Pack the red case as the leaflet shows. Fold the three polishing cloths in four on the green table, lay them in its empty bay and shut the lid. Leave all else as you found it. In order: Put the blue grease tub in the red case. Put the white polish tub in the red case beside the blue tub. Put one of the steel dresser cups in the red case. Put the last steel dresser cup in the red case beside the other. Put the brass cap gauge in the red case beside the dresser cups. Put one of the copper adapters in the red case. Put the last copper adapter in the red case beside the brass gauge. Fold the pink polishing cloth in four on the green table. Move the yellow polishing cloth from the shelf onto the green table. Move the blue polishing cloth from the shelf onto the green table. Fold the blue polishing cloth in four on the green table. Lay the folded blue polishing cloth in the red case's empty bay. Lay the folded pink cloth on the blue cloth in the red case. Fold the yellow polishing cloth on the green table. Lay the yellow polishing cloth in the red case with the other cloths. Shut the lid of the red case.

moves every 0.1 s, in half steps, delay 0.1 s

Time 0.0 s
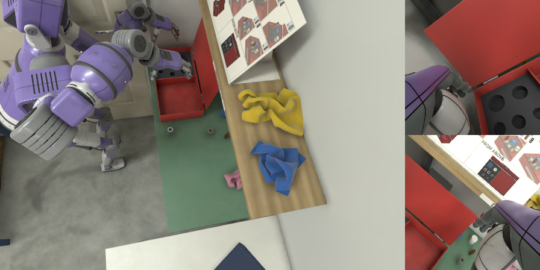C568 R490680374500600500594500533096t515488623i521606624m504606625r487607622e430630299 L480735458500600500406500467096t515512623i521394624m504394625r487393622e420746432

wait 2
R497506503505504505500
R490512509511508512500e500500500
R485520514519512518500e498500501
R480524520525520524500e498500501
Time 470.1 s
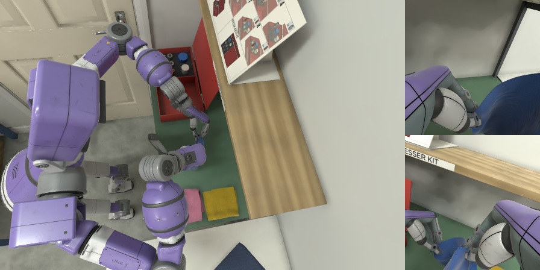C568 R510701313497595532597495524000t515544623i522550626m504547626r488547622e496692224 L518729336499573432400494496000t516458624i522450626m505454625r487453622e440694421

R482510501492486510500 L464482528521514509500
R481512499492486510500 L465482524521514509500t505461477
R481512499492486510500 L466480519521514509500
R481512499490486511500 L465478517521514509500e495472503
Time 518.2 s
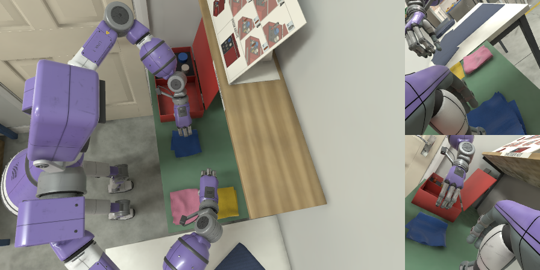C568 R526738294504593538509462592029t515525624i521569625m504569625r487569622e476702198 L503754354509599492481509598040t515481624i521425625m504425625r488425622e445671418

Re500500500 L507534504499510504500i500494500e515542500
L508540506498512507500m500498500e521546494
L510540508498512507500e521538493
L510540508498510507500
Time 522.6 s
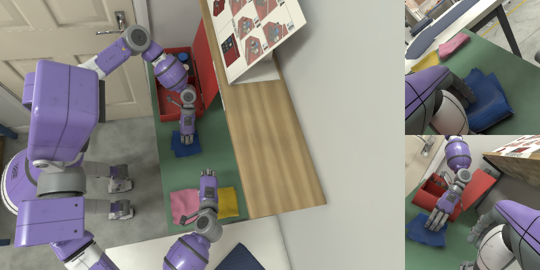C568 R526737294504593538509462592029t515525624i521569625m504569625r487569622e476702198 L507777356500600497494503600052t515487624i521419625m504419625r488419622e457687412

Lt500497500i500503500m500503500r500503500
Lt500495500i500505500m500505500r500505500
Li500505500r500505500
Li500505500m500505500r500505500
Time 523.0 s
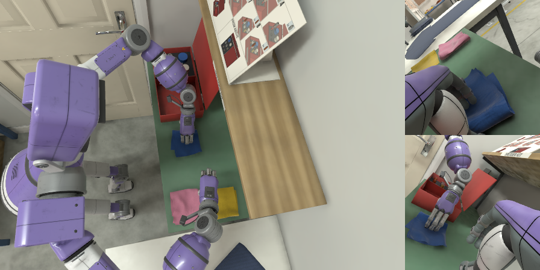C568 R526737294504593538509462592029t515525624i521569625m504569625r487569622e476702198 L506777356500600497494503600045t515484624i521424625m504424625r488424622e457687412

Lt500496500i500505500m500505500r500505500
Lt500496500i500505500m500505500r500505500
L500506500t500496500i500505500m500505500r500505500
Lt500495500i500506500m500505500r500505500
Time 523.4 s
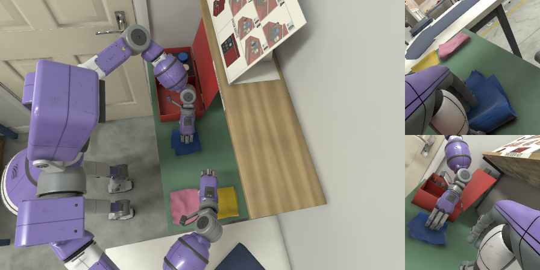C568 R526737294504593538509462592029t515525624i521569625m504569625r487569622e476702198 L507777356500600497494503600038t515482624i521429626m504429625r488430622e457687412

Li500506500m500505500r500505500
Lt500495500i500506500m500505500r500505500
L498508501t500494500i500506500m500505500r500505500
Lt500494500i500506500m500505500r500505500
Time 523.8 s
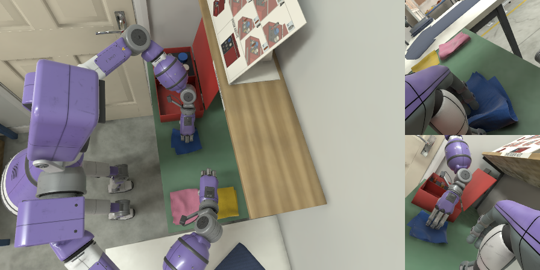C568 R526737294504593538509462592029t515525624i521569625m504569625r487569622e476702198 L507777356500600497494503600026t515477625i521436626m504436625r488437622e457687412

L499506502t500494500i500507500m500505500r500505500
Lt500494500i500507500m500505500r500505500
Lt500494500i500508499m500505500r500505500
Lt500493500i500508499m500505500r500505500
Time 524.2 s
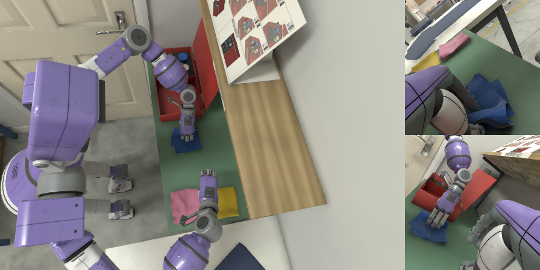C568 R526737294504593538509462592029t515525624i521569625m504569625r487569622e476702198 L507776356500600497494504600014t515472625i521442626m504443625r488443622e457687412

Lt500493499i500508499m500505500r500505500
L498508501t500492499i500507499m500505500r500506500
Lt500492500i500508499m500505500r500506500
Lt500497499i499503499m500506499r500506500
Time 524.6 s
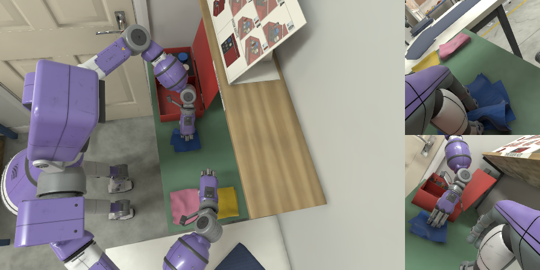C568 R526737294504593538509462592029t515525624i521569625m504569625r487569622e476702198 L507776356500600497494503600006t515468625i522448626m504447626r487450622e457687412

L498506501m500506500
Lt501488497i499504499m500502499
Lt503473491i499513495m500504497
L498506501t505461482i498520490m501508495
